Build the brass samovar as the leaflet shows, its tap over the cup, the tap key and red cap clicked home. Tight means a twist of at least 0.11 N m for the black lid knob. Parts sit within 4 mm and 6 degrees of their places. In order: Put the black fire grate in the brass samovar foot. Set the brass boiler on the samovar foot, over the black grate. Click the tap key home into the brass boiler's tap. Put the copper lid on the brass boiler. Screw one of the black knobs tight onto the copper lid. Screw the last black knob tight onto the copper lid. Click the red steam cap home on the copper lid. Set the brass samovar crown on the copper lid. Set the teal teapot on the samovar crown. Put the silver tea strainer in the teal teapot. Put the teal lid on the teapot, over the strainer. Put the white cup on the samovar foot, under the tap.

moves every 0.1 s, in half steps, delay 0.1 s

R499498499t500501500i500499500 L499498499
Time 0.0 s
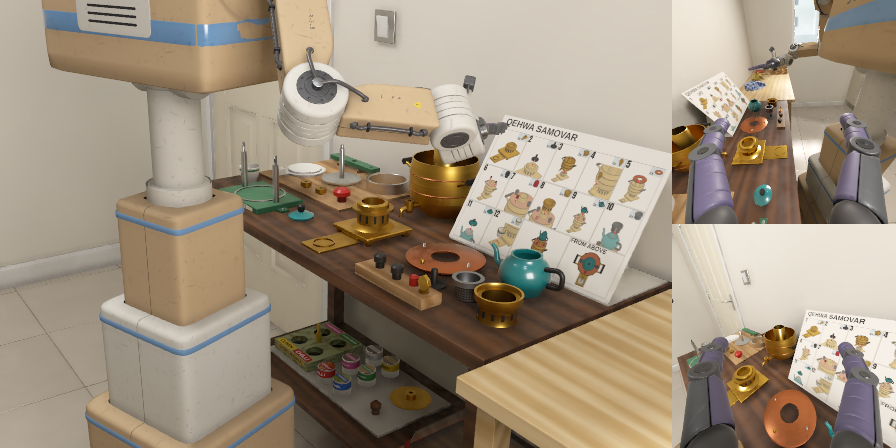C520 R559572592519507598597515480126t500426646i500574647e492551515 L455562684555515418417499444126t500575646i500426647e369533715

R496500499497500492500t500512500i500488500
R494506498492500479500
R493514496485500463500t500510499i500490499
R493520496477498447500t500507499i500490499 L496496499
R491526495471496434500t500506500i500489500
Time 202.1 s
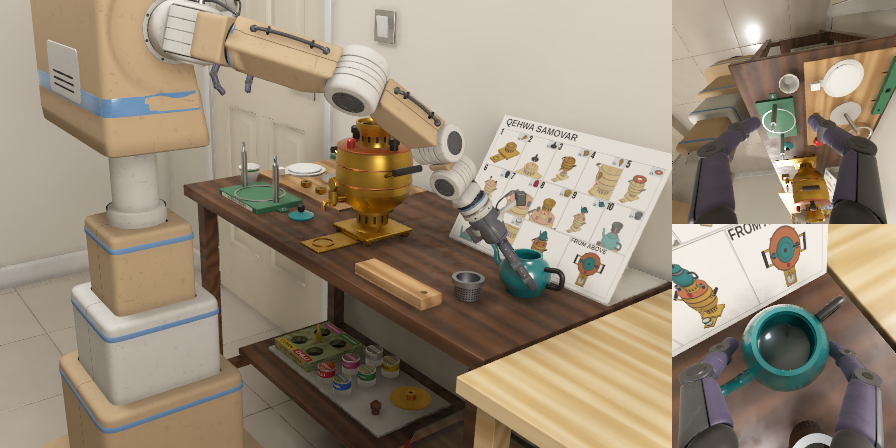C520 R591643582561579501501500400102t500437646i500556647e509551563 L434590767513597478588499547056t500537646i500464647e373512765

Rt500510501i500489501
Rt500523501i500472499
Rt500534498i500456493
Rt500534497i500452490
Rt500536496i500450488
Rt500536495i500449487
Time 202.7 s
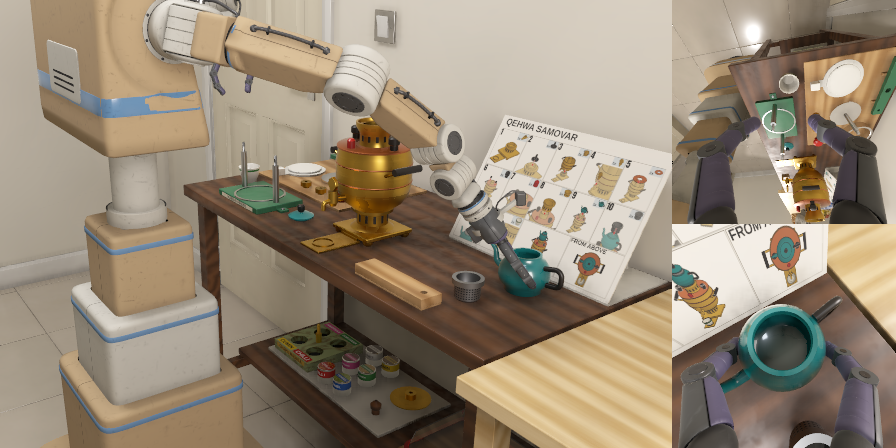C520 R591643582561579501501500400089t500445647i500551647e509551563 L434590767513597478588499547056t500537646i500464647e373512765

hold
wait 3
R496480502
R493462507
R487440526
R477430544
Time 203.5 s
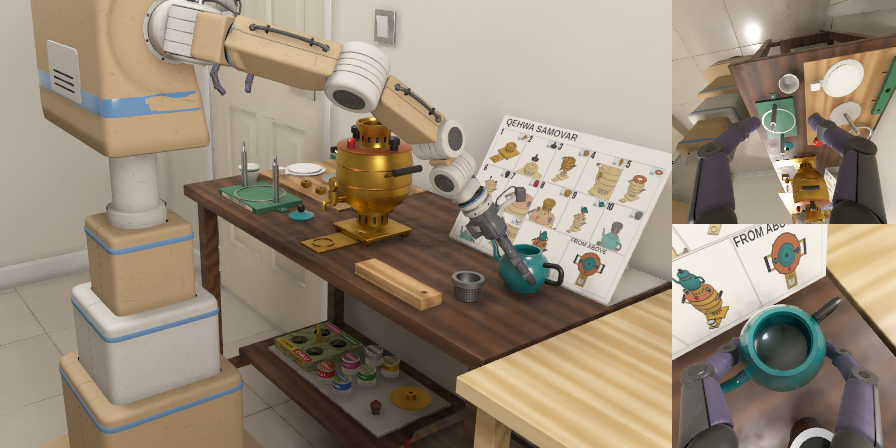C520 R591639584561579501501500400089t500445646i500551647e509546560 L434590767513597478588499547056t500537646i500464647e373512765

R468422566500502500500
R465420579500504500500
R461420586
R460422587500502500500
R460426584500504500500
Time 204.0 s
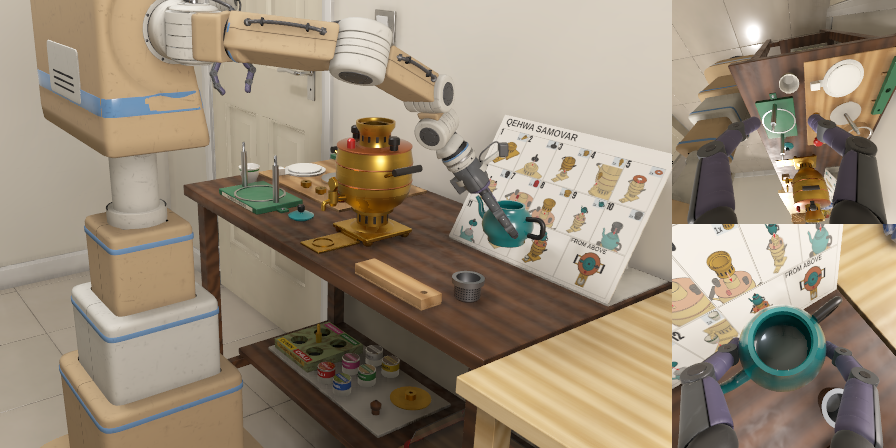C520 R583620602562579500500500400089t500445646i500551647e511536563 L434590767513597478588499547056t500537646i500464647e373512765

R458426583
R454424585500504500500
R451424582e507460573
R448426577500504500500e502454576
R443424576e495444578
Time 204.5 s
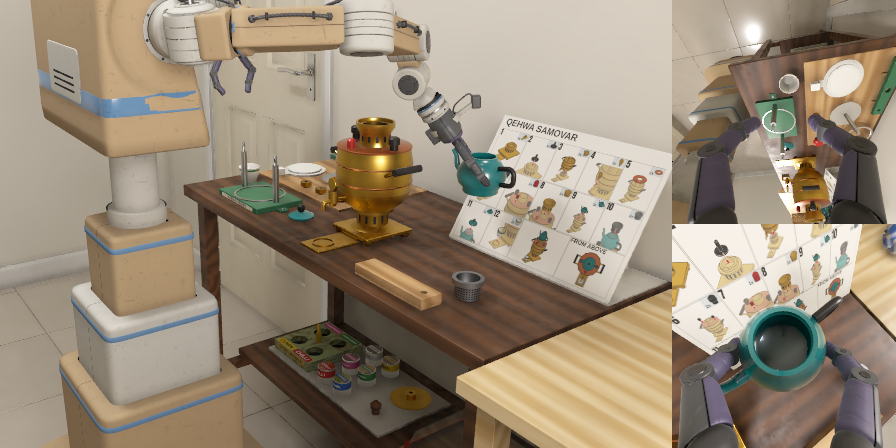C520 R573604621562579498497500400089t500445646i500551647e513529574 L434591767513597478588499547056t500537646i500464647e373512765

R440424573e485428583
R437424570499504501500e474420587
R434426565e464418583
R431426562500504500500e454418579
R427424558500504500500e442416574
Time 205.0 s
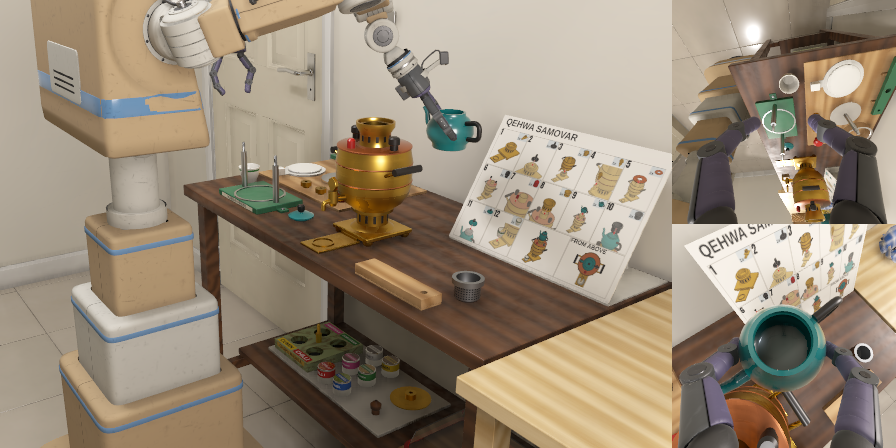C520 R557583641562579497495500400089t500445646i500551647e506506597 L434590767513597478588499547056t500537646i500464647e373512765

R422428554e433422569
R418432547501504501500e427426561
R412440542e420430554
R407462529499502501500e422444548
R410490517499502501500e443468540
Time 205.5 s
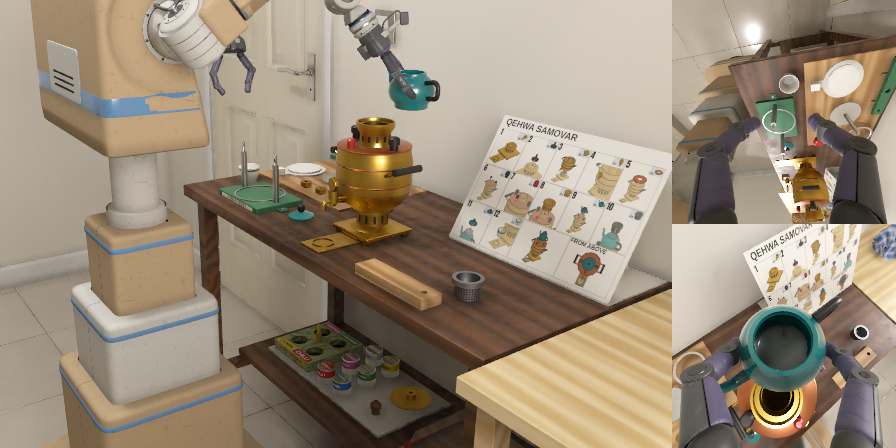C520 R539568654562579496492501400089t500445646i500551647e490489609 L434591767513597478588499547056t500537646i500464647e373512765

R428518506e471494533
R449536500
R474538496
R490528496
R496516496
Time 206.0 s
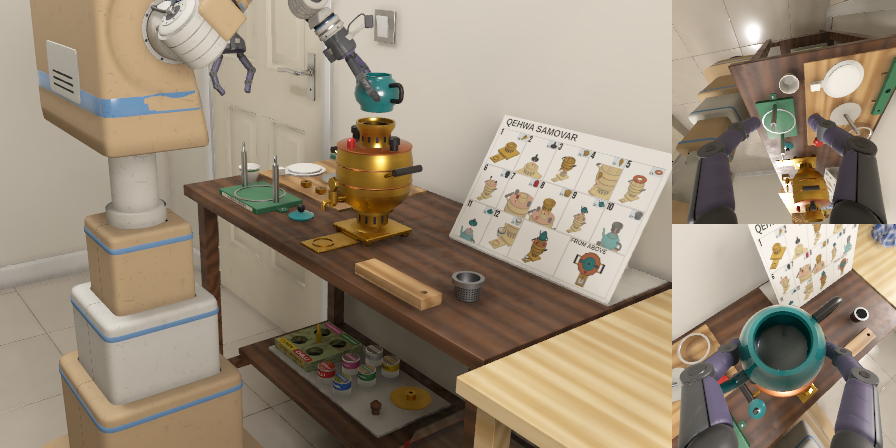C520 R523573656561579494491500400089t500445646i500551647e483487617 L434591767513597478588499547056t500537646i500464647e373512765

hold
hold
hold
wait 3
R500496494
hold
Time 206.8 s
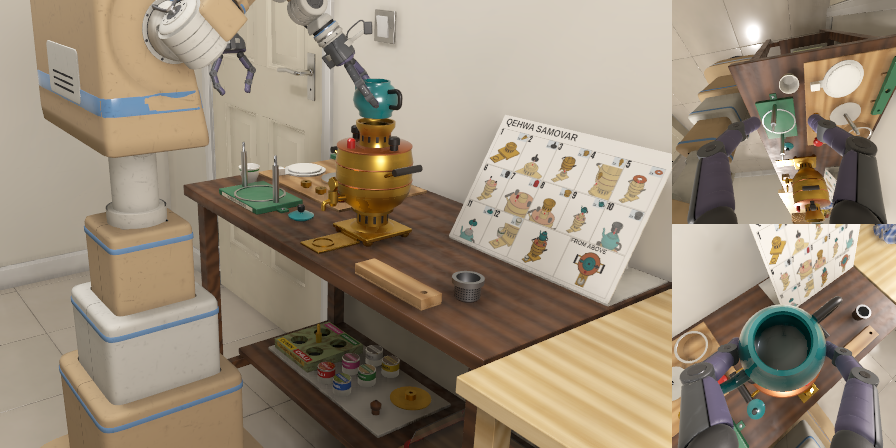C520 R522575656561579494491500400089t500445646i500551647e484488617 L434591767513597478588499547056t500537646i500464647e373512765

R500498494
hold
hold
hold
R500498497
R500502497500502497500
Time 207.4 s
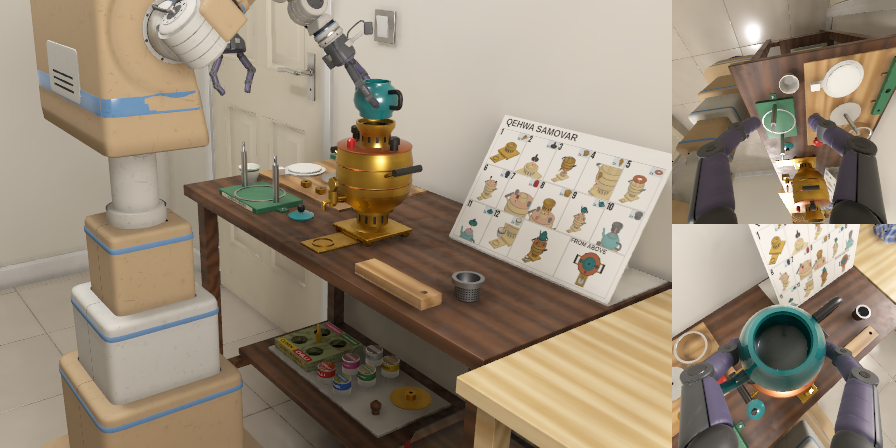C520 R523575656561579494491500400089t500445646i500551647e484488617 L434591767513597478588499547056t500537646i500464647e373512765

R498506496
R497508497500500497500
R498508496
R498508496
R498508496
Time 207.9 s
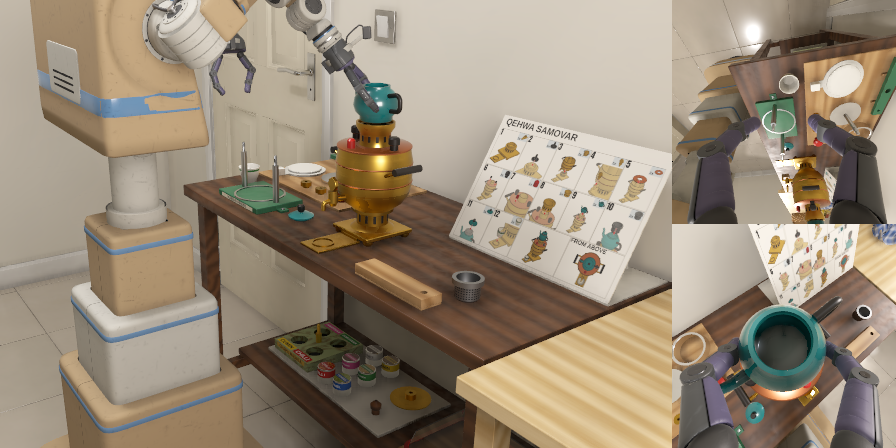C520 R523577656562578494491500400089t500445646i500551647e484489619 L434591767513597478588499547056t500537646i500464647e373512765

R498510496
R498510496
R498508496
hold
R498496496
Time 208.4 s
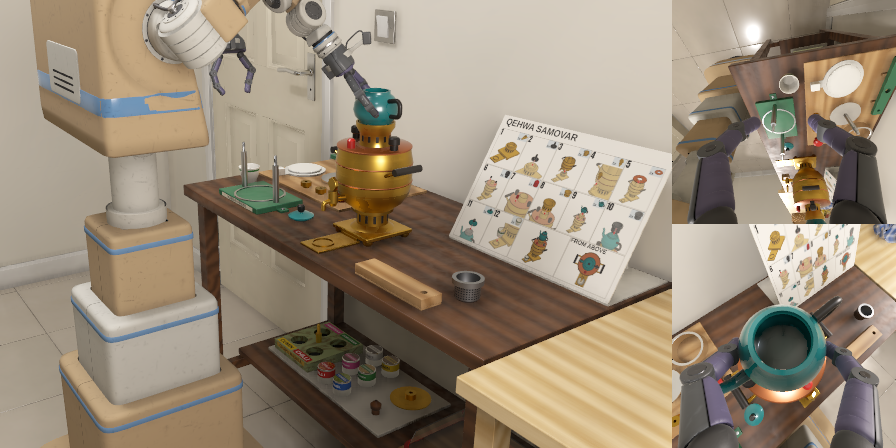C520 R523580656563578494491500400089t500445646i500551647e485491620 L434591767513597478588499547056t500537646i500464647e373512765

R500496497
hold
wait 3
R498498496t500529498i500458492
Rt500511501i500483500
Rt500499500i500501500
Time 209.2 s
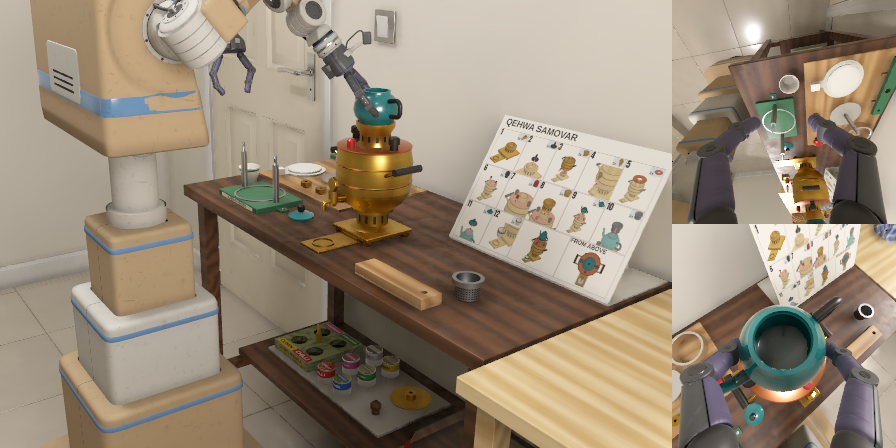C520 R523580656563578494491500400090t500444646i500551647e485491620 L434591767513597478588499547056t500537646i500464647e373512765

Rt500497500i500503500
Rt500496499i500505500
Rt500490499i500512500
Rt500492500i500510500
Rt500497500i500506499
Ri500501499
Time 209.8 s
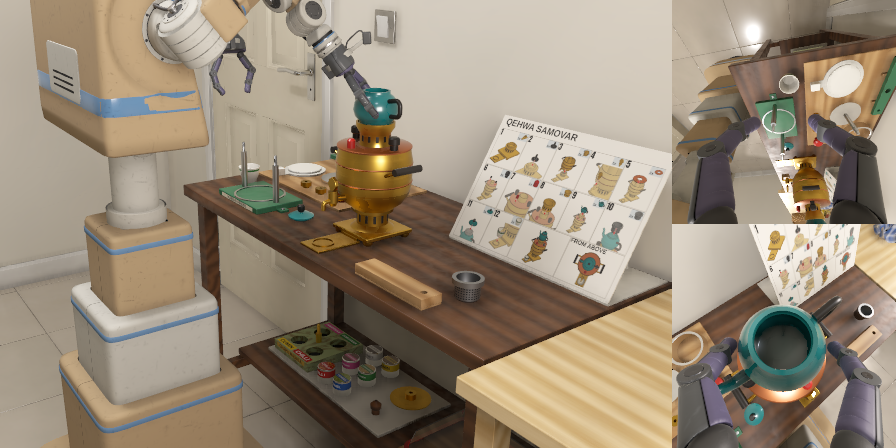C520 R523580656563578494491500400113t500434646i500563647e485491620 L434591767513597478588499547056t500537646i500464647e373512765

Rt500502500
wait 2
R499496499
R497492497
R497488497
R496484496
R493476496e486484495
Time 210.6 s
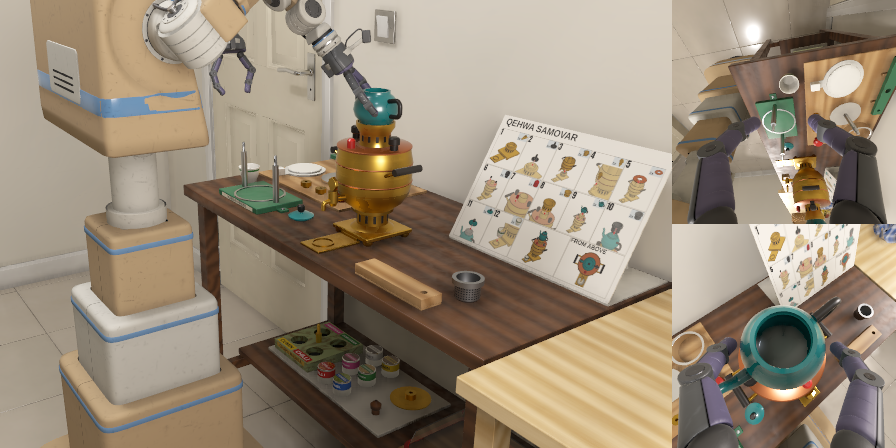C520 R522578656562578494491500400111t500436646i500563646e484490619 L434591767513597478588499547056t500537646i500464647e373512765

R490464496e473470494
R489452498e471468490
R487446499e477470487
R487450496e482478487
R493466496e488486492
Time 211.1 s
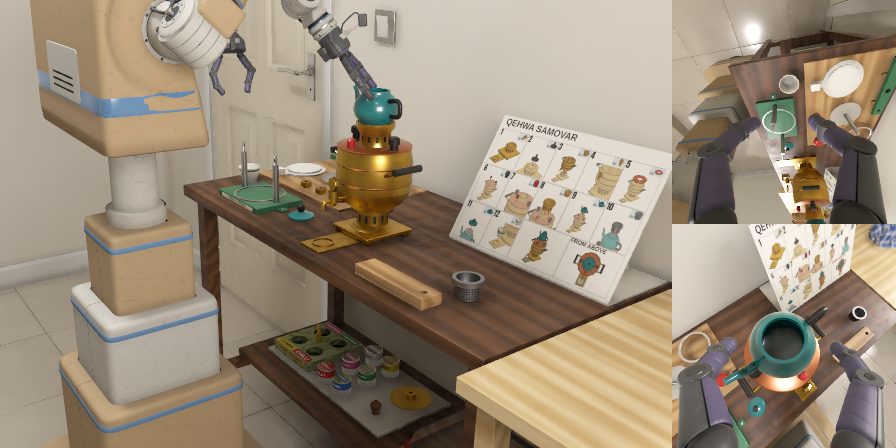C520 R520568656563578494491500400111t500436646i500563646e478482616 L433591767513597478588499547056t500537646i500464647e373512765

R497484497
hold
hold
R508490488500506500500t500504500i500495500
R520482478501512501500t500512500i500487500
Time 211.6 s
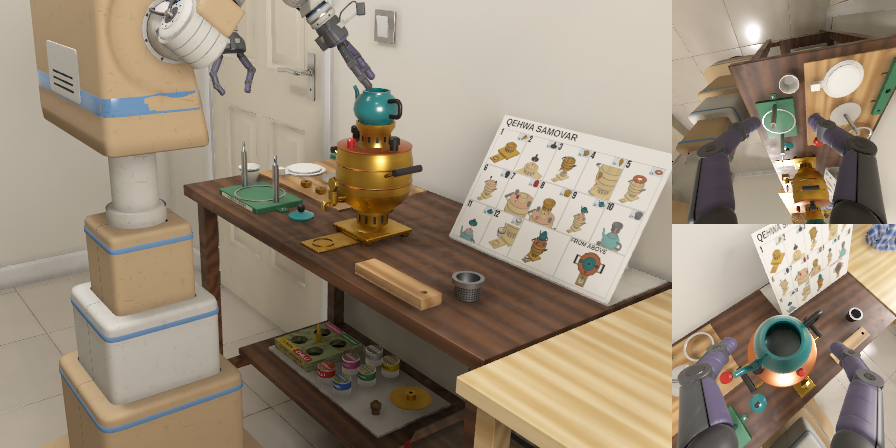C520 R519565657562578494491500400111t500436646i500563646e477481615 L434591767513597478588499547056t500537646i500464647e373512765

R538482464501518501500i500487500
R551492452500522503500t500508500i500488500
R559518440500528503500t500505500i500494500
R559542434500530503500t500504500i500496500
R557558430502530504500t500498500i500495500
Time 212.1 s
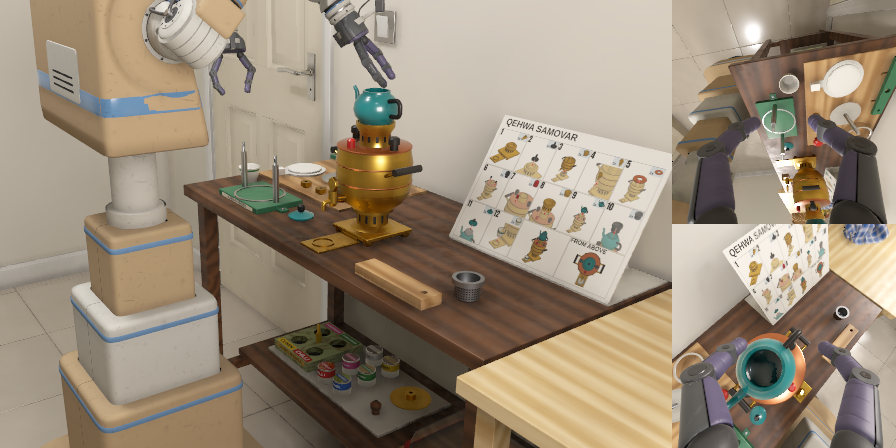C520 R529564647559579484474500404082t500449646i500548646e482483611 L434591767513597478588499547056t500537646i500464647e373512765

R550562429502528504500t500508500i500479498
R545566428503524503500t500503500i500501500
R542568425503520503500i500506500e544540478
R540568425503514503500t500499500i500510501
R537568426502510504500e549548460
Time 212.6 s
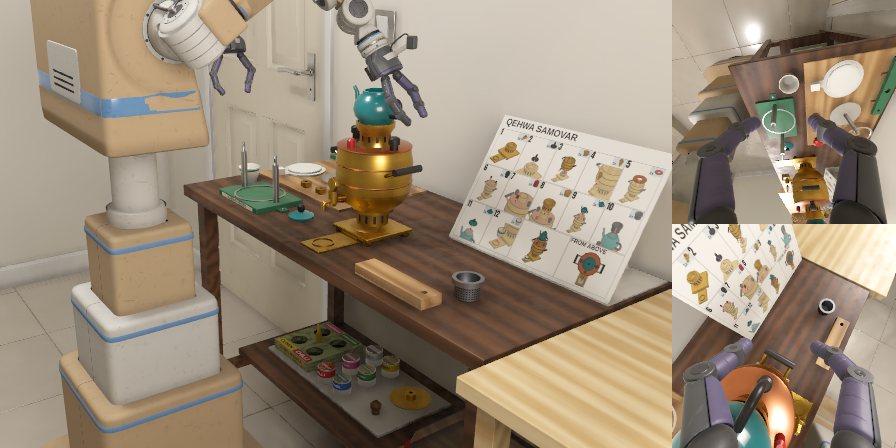C520 R543583627550582472451500413074t500453646i500544646e497494604 L434591767513597478588499547056t500537646i500464647e373512765

R534568423502504504500e557560439
R531568420503498503500e555566423
R528568418503492503500e547568411
R525564418503488503500e537570404
R524564419503484503500e525570394
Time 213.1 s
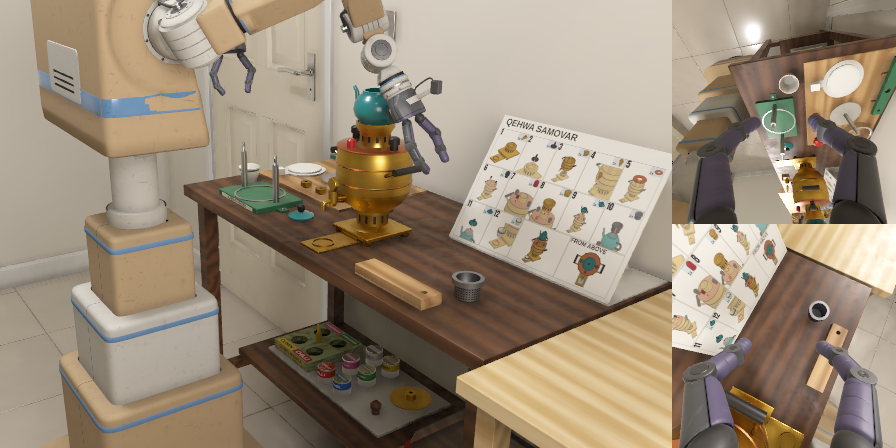C520 R552601607547584473451500413076t500453646i500546647e509510583 L434591767513597478588499547056t500537646i500464647e373512765

R521564419503480503500e512572387
R519564418503476503500e497576380
R518562417501472501500e482578376
R518562420501472501500e469572387
R516558428501472501500e462566402
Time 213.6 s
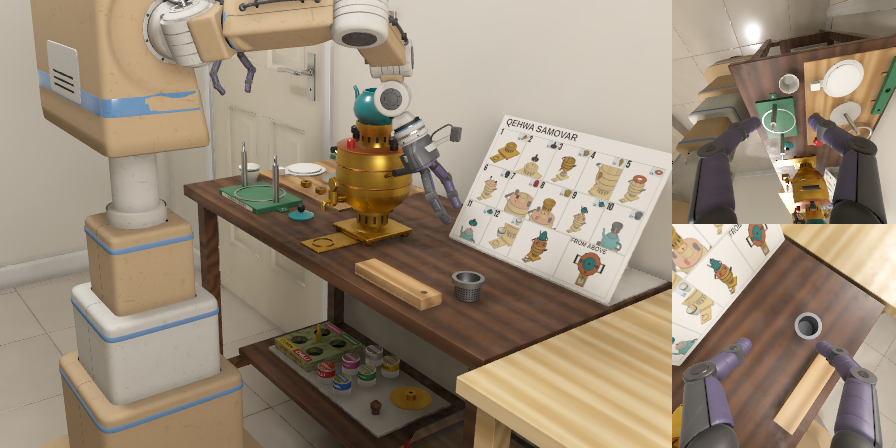C520 R557619586549586484470500405076t500453646i500546647e507530552 L434590767513597478588499547056t500537646i500464647e373512765

R514548443501474501500e465546428
R512540454501478501500e470532452
R508532473
R505524486501494499500
R501512496
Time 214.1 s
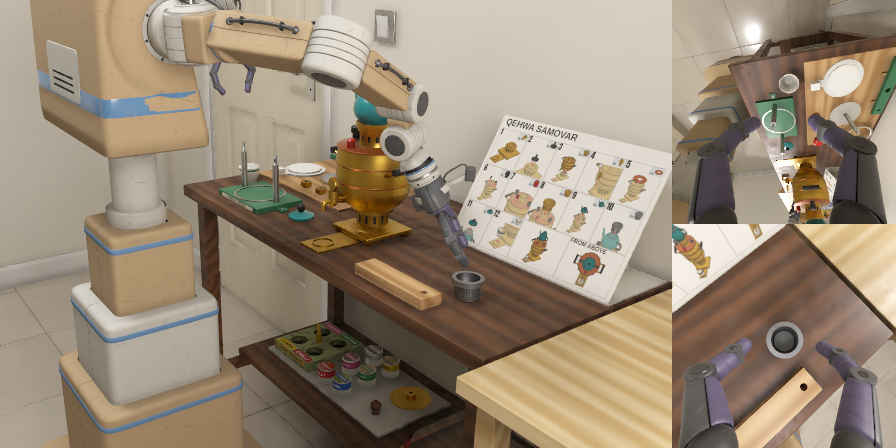C520 R561631574549587493486500401076t500453646i500546647e501537541 L434590766513597478588499547056t500537646i500464647e373512765

R497502497500498500500
hold
R496496502
hold
hold
hold
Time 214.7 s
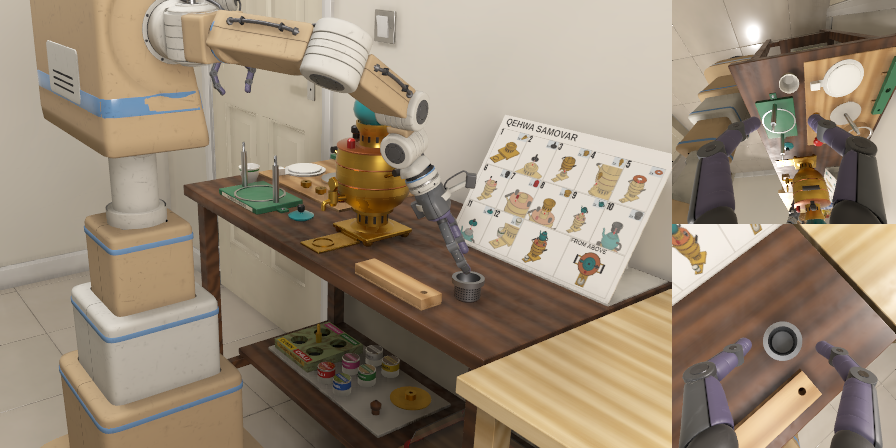C520 R561632573549587494487500401076t500453646i500546647e500538541 L434590767513597478588499547056t500537646i500464647e373512765

hold
hold
R496496504
hold
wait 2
R500508500
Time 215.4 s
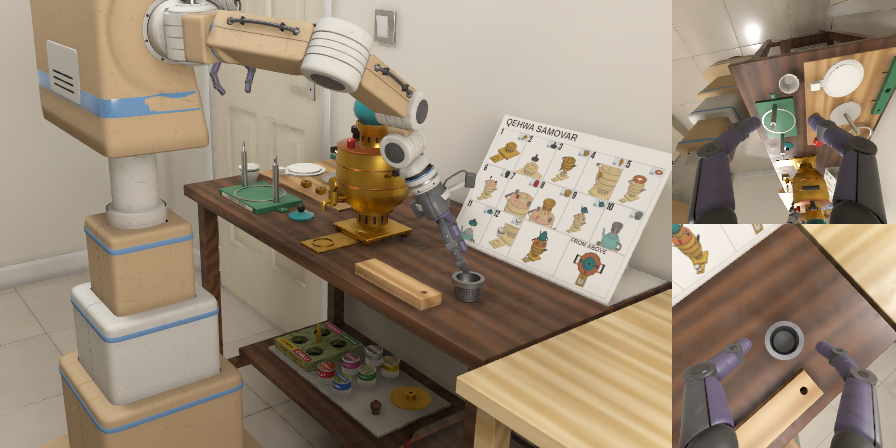C520 R561632574549587494487500401076t500453646i500546647e501538541 L434590767513597478588499547056t500537646i500464647e373512765

R503520500
R504528501
R506530500
R503528500
R503524500
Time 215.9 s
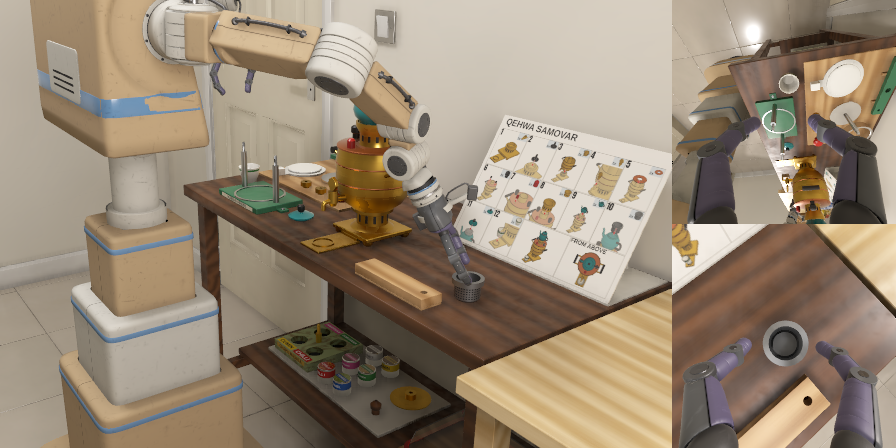C520 R562640574549587494487500401076t500453646i500546647e503541545 L434590767513597478588499547056t500537646i500464647e373512765

R501516499
R499510499
hold
R497498500
hold
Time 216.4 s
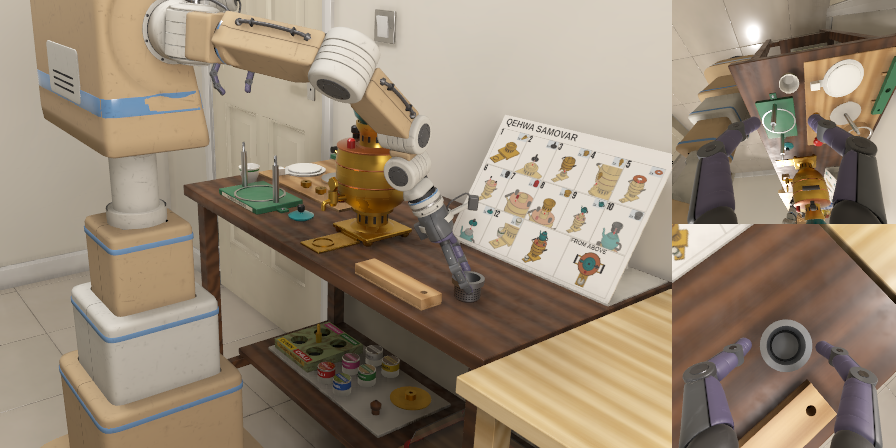C520 R563643574549587494487500401076t500453646i500546647e503542546 L434590767513597478588499547056t500537646i500464647e373512765

hold
Rt500505500i500495500
hold
Rt500505500i500495500
Rt500505500i500495500
Rt500505500i500495500
Rt500505500i500495500
Rt500505500i500495500
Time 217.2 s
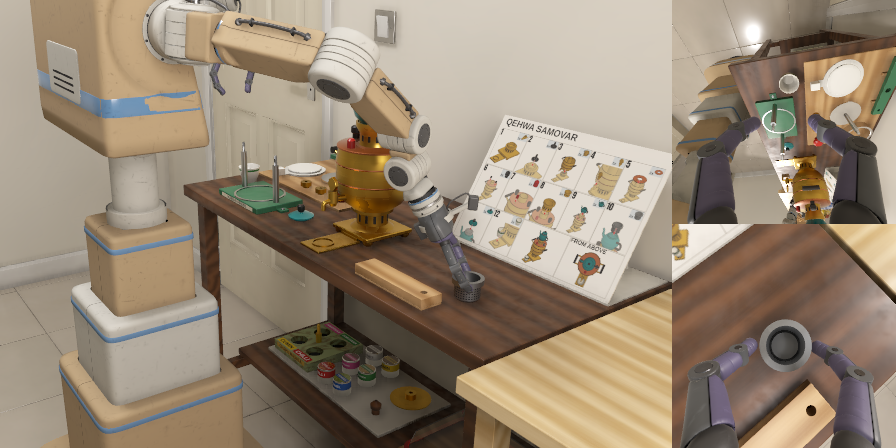C520 R563643574549587494487500401061t500461646i500539647e503542546 L434590767513597478588499547056t500537646i500464647e373512765

Rt500505500i500495500
Rt500507499i500489498
Rt500514497i500478495
Rt500520495i500469491
hold
Rt500522494i500469491
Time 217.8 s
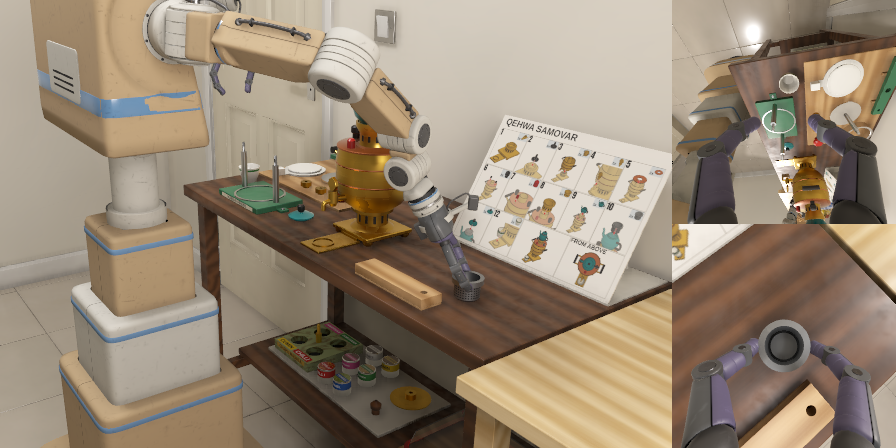C520 R563643574549587494487500401053t500465646i500535646e503542546 L434590767513597478588499547056t500537646i500464647e373512765

hold
hold
R499480501
R498462506
R494444522500496500500
R491434537500490500500
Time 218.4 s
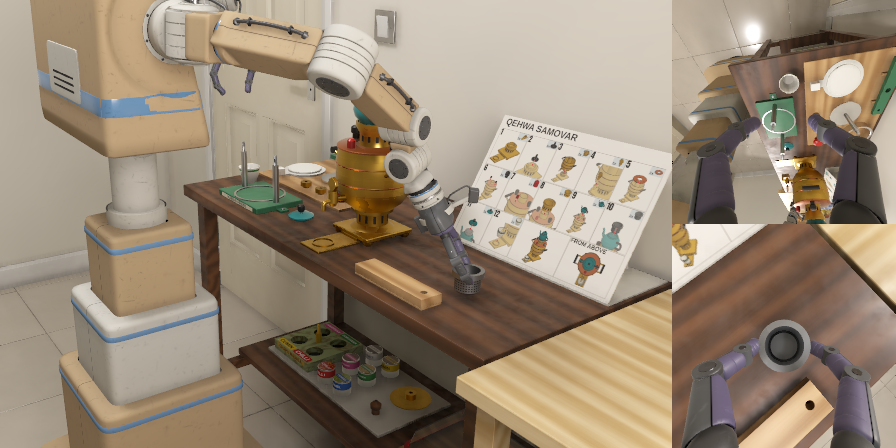C520 R562636576549587494488500401053t500465646i500535646e503540544 L434590766513597478588499547056t500537646i500464647e373512765

R489422554500486500500
R487418566500486500500
R484416575500484500500
R484420575500482500500
R483420576500480500500
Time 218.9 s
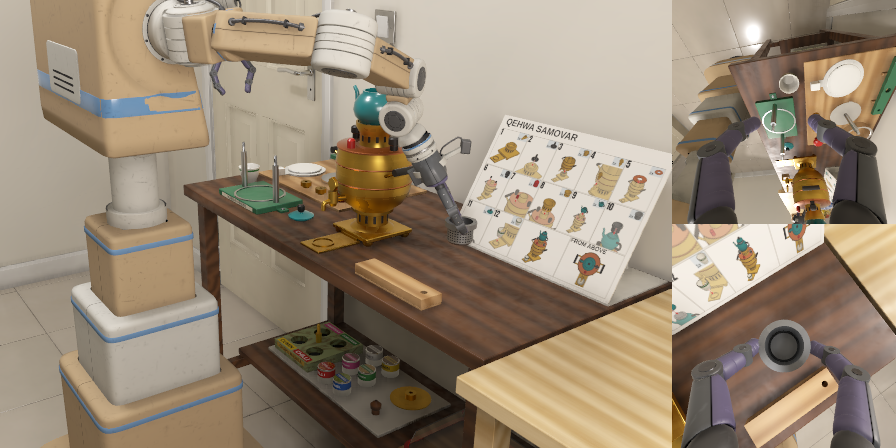C520 R560617593550587502502501400053t500465646i500535646e504533546 L434591767513597478588499547056t500537646i500464647e373512765

R482418575500480500500
R480420571500480500500
R479416569500480500500
R477416568499478501500
R476416567499478501500e505442542
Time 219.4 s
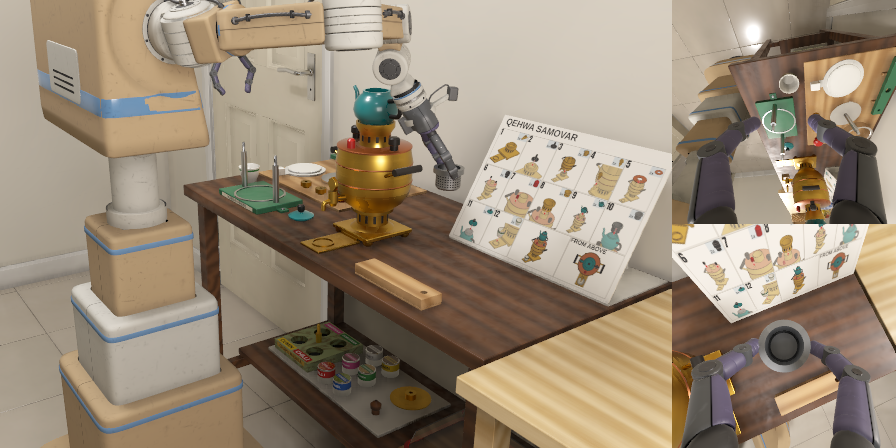C520 R556598610549586510519501402053t500465646i500535646e506526552 L434590767513597478588499547056t500537646i500464647e373512765

R475414564500478500500e498428541
R472410561500480500500e494430537
R468410560500480500500e489432539
R467412559500478500500e485436538
R467412559500478500500e480432538
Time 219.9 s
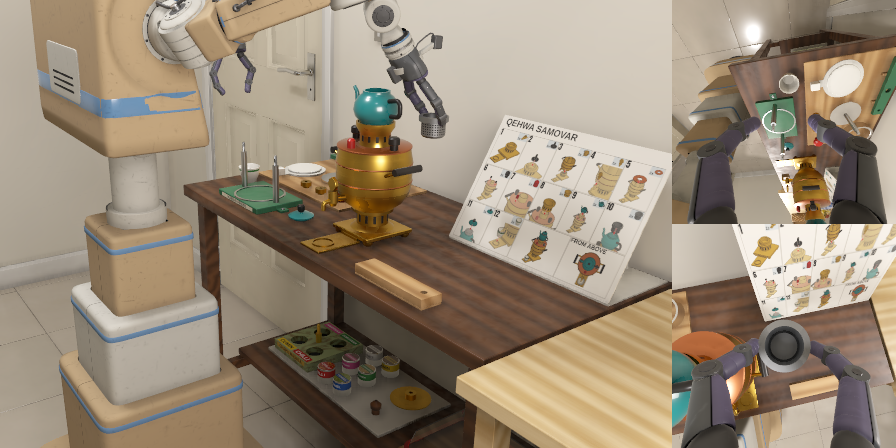C520 R548573628546586520540500408053t500465646i500535646e505506563 L434591767513597478588499547056t500537646i500464647e373512765

R464414559501480501500e477436538
R459414558501480501500e471434539
R454416555500480500500e468442539
R447422557500480500500e471452541
R440438559500482500500e477464544
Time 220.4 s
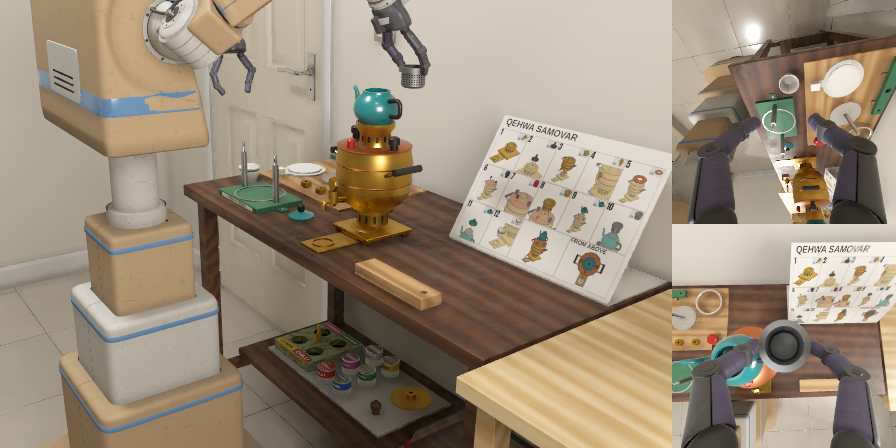C520 R539554642542587527554500416053t500465646i500535646e499493570 L434591767513597478588499547056t500537646i500464647e373512765

R435472555501484501500e487478539
R436508548501486501500
R448532534500488500500
R463540521500490500500
R481536507
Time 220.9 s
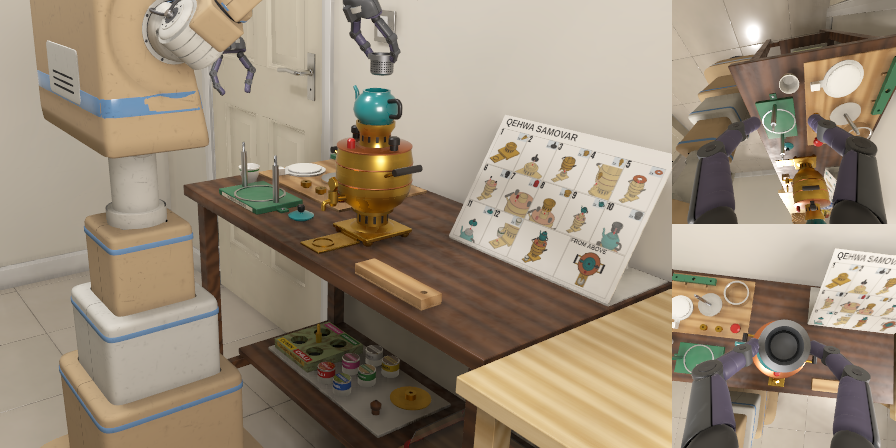C520 R523554656538587532565500424053t500465646i500535646e496488580 L434591767513597478588499547056t500537646i500464647e373512765

R492526500
R497514497
hold
hold
hold
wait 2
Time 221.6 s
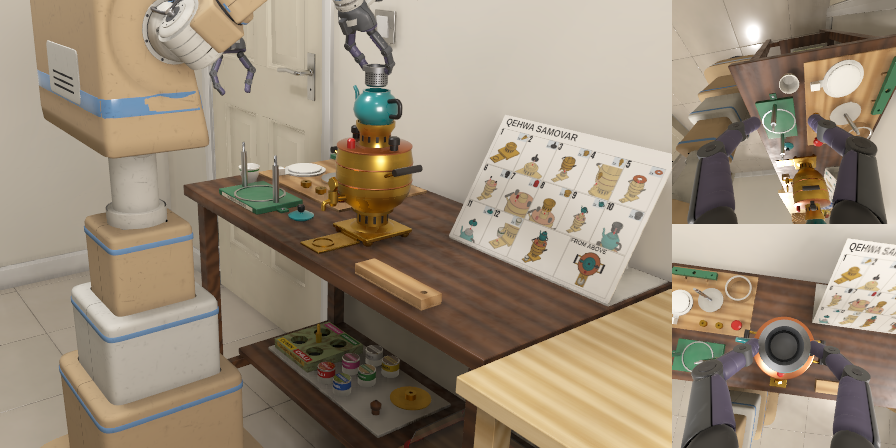C520 R523558656537587533565500424053t500465646i500535646e498490580 L434591767513597478588499547056t500537646i500464647e373512765

hold
R501498493
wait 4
R498500496
R498502496
R498506496
